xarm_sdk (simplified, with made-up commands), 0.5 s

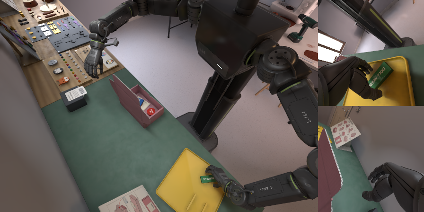R 582 -250 1082, 12 12 -99, 69 70 17, 31, tips 12 17 105, 18 61 105, 4 60 105, -10 61 102, -23 63 91. L 285 390 805, 22 -10 -97, 41 91 -1, 52, tips 13 -6 105, 17 -72 106, 3 -71 105, -10 -71 102, -22 -69 93. Base. Camera 610 366 1629, -30 -48 -83, -87 48 4
right.set_servo_cartesian([581.8, -250.4, 1082.0, 170.1, 0.0, 135.2])
right.set_gripper_position(324)
right.move_thumb(12.2, 17.4, 104.8)
right.move_index(17.9, 61.0, 105.5)
right.move_middle(3.8, 60.4, 104.8)
right.move_ring(-10.4, 60.9, 101.7)
right.move_little(-22.6, 63.1, 91.2)
left.set_servo_cartesian([284.6, 390.4, 805.1, -179.6, 13.8, 156.0])
left.set_gripper_position(553)
left.move_thumb(12.6, -6.4, 104.6)
left.move_index(17.4, -72.1, 105.6)
left.move_middle(3.2, -70.8, 105.2)
left.move_ring(-10.5, -71.0, 102.1)
left.move_little(-22.0, -69.4, 93.1)
base.move(0.0, 0.0, 0.0)

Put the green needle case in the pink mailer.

right.set_servo_cartesian([582.1, -250.4, 1081.9, 170.1, -0.1, 135.2])
right.set_gripper_position(329)
right.move_thumb(12.1, 17.4, 104.9)
right.move_index(17.9, 61.4, 104.9)
right.move_middle(3.8, 60.4, 104.5)
right.move_ring(-10.4, 61.0, 101.7)
right.move_little(-22.7, 63.7, 91.2)
left.set_servo_cartesian([285.3, 390.5, 796.5, -179.8, 13.8, 156.0])
left.set_gripper_position(519)
left.move_thumb(12.6, -8.0, 104.6)
left.move_index(17.5, -69.2, 105.5)
left.move_middle(3.2, -70.9, 105.2)
left.move_ring(-10.5, -71.3, 102.1)
left.move_little(-22.8, -73.1, 91.6)
base.move(-0.1, -0.2, 0.0)
